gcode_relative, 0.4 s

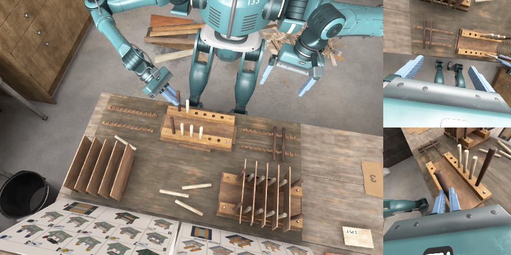R 438 -134 120, 25 78 -58, 95 -30 0, 11. L 412 195 287, 17 -13 -98, -4 -99 13, 110. Base. Camera 893 35 874, -43 -11 -90, -24 97 0

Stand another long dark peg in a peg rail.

T1 G91 G1 X-0.1 Y0.2 Z-10.7 A0.0 B0.0 C0.0 S0.0
